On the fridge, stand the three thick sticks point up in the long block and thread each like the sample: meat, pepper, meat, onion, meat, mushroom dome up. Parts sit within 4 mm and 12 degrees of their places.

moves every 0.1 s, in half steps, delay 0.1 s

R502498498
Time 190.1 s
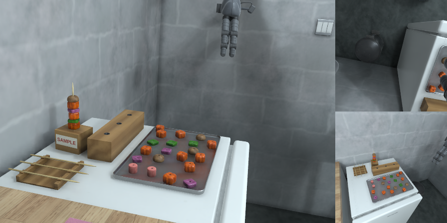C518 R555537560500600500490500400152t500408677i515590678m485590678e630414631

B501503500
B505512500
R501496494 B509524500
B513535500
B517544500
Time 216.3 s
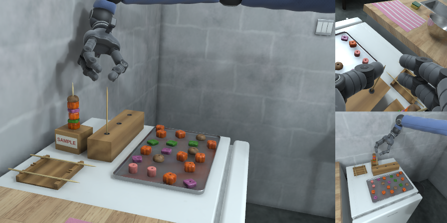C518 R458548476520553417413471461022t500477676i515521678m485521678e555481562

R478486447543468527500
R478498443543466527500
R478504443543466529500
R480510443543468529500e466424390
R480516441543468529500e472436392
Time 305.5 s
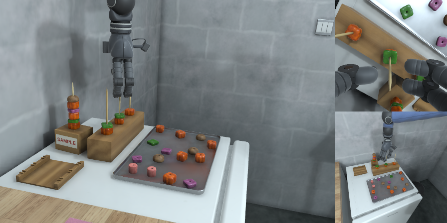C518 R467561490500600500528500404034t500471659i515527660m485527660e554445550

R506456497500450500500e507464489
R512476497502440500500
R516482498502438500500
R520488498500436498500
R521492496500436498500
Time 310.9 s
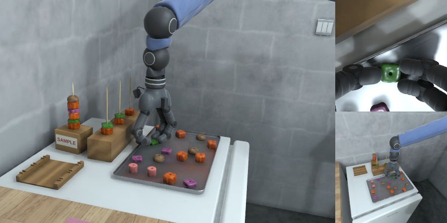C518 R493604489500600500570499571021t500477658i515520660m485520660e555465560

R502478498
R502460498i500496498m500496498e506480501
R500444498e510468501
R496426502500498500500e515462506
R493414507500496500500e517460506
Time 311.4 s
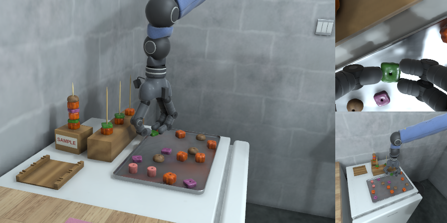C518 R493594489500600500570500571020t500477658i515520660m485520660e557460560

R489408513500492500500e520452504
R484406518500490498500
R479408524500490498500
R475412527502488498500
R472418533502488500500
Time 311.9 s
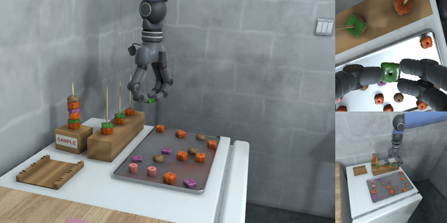C518 R488567496500600500563500578020t500477658i515520660m485520660e565444562

R466420538500490500500e515462496
R465434542500490498500
R465452542502492498500
R468474535502496500500
R477494528
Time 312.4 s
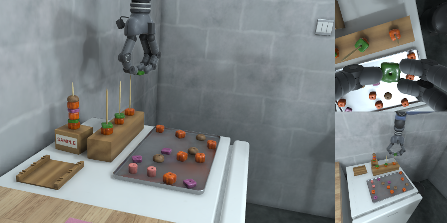C518 R479552507501600500556500583020t500477658i515520660m485520660e568437562

R488504517
R495502506
hold
hold
hold
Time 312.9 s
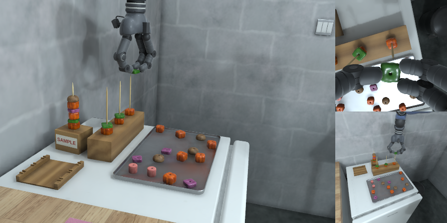C518 R476553510501600500556500583020t500477658i515520660m485520660e567437561

hold
hold
R502496496
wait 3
R500498498
R498498502
R496498504
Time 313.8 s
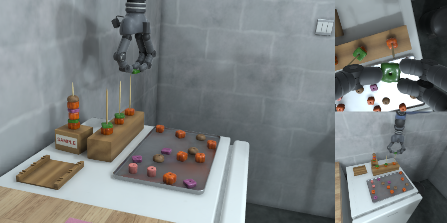C518 R476553510500600500556500583020t500477658i515520660m485520660e567437561

R495498506
R495498506
R493498505
R494498503
R496498504
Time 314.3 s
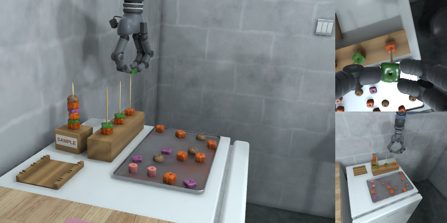C518 R473554512501600500556499583020t500477658i515520660m485520660e566438561

R496500504
R498502502
R500504500
R500504498
R502506498
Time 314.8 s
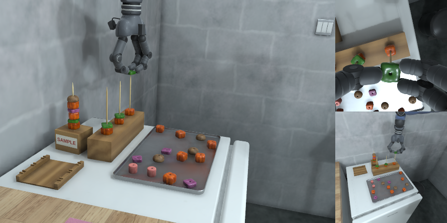C518 R472555513501600500556499583020t500477658i515520660m485520660e566439560

R502506496
R502504498
R502500498
hold
hold
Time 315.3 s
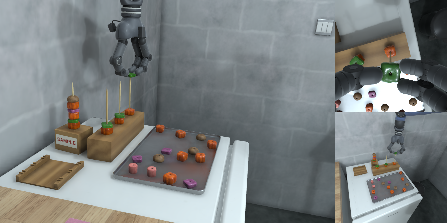C518 R472557513501600500556499583020t500477658i515520660m485520660e565440561

R502508496
R500526496
R500546498
R500562498
R502568498
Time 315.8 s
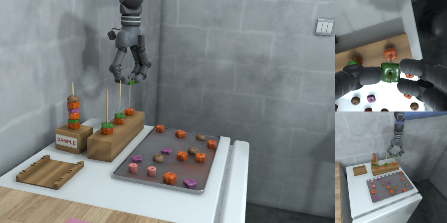C518 R472565513501600500556499583020t500477658i515520660m485520660e564443561

R502570498
R502560498
R500544498
R502526498
R502508498
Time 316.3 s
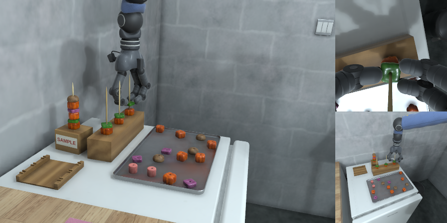C518 R472581513501600500556499583020t500477658i515520660m485520660e560453561

hold
hold
hold
Rt500503499i500498499m500498499
Rt500501500i500499500m500499500
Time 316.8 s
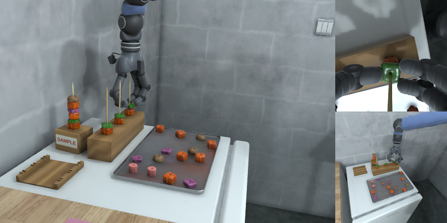C518 R472582513501600500556499583020t500477658i515520660m485520660e560454562

R500494498t500498500i500501500m500501500
R500492498t500497500i500503500m500503500
R502478498t500495500i500505500m500504500
R502458498t500495500i500506500m500506500
R502432496t500497500i500505500m500505500
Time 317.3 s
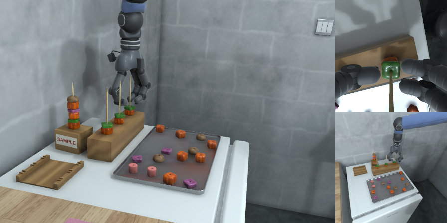C518 R472579513500600500556499583027t500473659i515523660m485523660e560453562

R502414496
R502412498e511456491
R502420496
R503438492
R506456485
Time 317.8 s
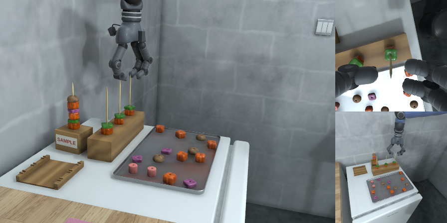C518 R472558513500600500556500583034t500471659i515527660m485527660e565442561

R516474464
R527486441
R533496419500498500500
R538506408e480500478
R543516402
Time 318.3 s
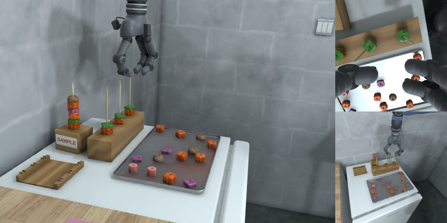C518 R478554498500600500556500583034t500471659i515527660m485527660e564439559

R543520402
R541524406
R541528404498498498500
R543530404e464516462
R541534406500498500500e464516460
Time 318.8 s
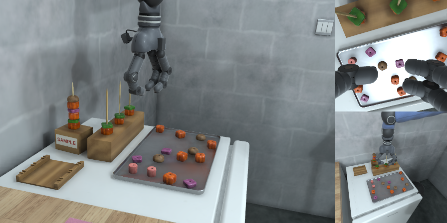C518 R490562470501600501555499583034t500471659i515527660m485527660e554441548

R540536408e462522460
R540540410e460530457
R540546412498498500500e461532455
R538550414e461534453
R535558419e461540453
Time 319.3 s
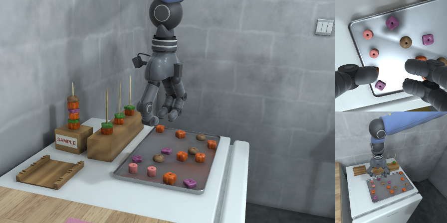C518 R500573447500600501554499584034t500471659i515527660m485527660e545446537

R532564425e461548451
R527568443e466552460
R518568462e475550475
R510556481
R505538492
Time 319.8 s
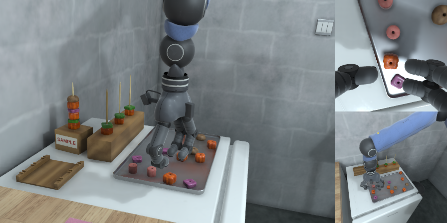C518 R506592432501600501554499584034t500471659i515527660m485527660e535457524

R502518498
hold
hold
R502508500500498500500
R500520502500496500500
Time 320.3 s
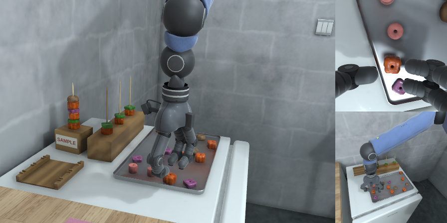C518 R506596432501600500554499584034t500471659i515527660m485527660e534461523

R500524502
R502520500
R502510498
hold
hold
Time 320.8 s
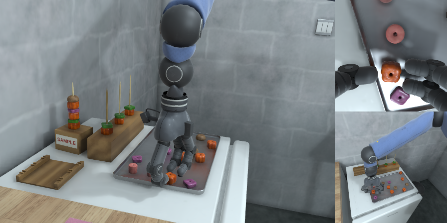C518 R506601432501600500552499585034t500471659i515527660m485527660e533465523

Rt500506500i500496500m500496500
Rt500507500i500495500m500495500
hold
Rt500503500i500495500m500495500
Rt500502500i500495500m500495500
Rt500502500i500495500m500495500
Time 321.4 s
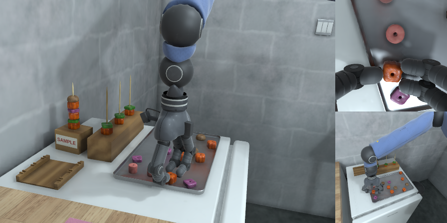C518 R506601432501600500553499585021t500478659i515521660m485520660e533465523

Rt500498500i500499500m500500499
Rt500501498i500499499m500499499
Rt500503497i500498498m500498498
Rt500504498i500497498m500497499
R502496498
R502484498t500504499i500496499m500496499
R500466498
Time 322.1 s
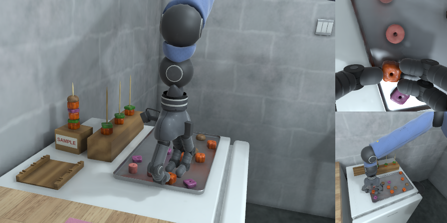C518 R506601432501600500553499585019t500478658i515520660m485519660e533465523

R498446500
R496428504t500505498i500495498m500496498e515454510
R485414510500502500500e520446516
R474408519500506500500e524446521
R463410528500508498500
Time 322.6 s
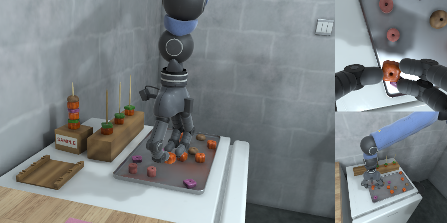C518 R504585434500600500553500585019t500478658i515520660m485519660e537454526

R456416533500510498500
R449420539502512500500
R445426542502512500500
R439430545502512500500
R436438549502512500500e518454498
